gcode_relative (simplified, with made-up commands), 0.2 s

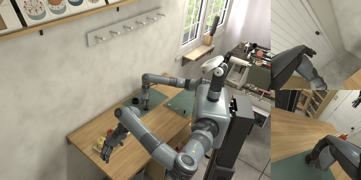R 472 -388 937, 1 0 -100, -15 99 0, 34, tips 17 21 123, 26 72 125, 6 72 124, -14 43 57. L 508 339 1230, 0 -1 -100, -56 -83 1, 96, tips 17 13 122, 29 -106 123, 6 -107 125, -18 -107 121. Camera 236 1042 2169, 18 -78 -60, -97 -24 2

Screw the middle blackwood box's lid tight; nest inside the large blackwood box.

T1 G91 G1 X-0.4 Y0.8 Z-5.8 A0.0 B0.0 C-7.0 S19.2
T2 G91 G1 X-0.1 Y0.1 Z0.0
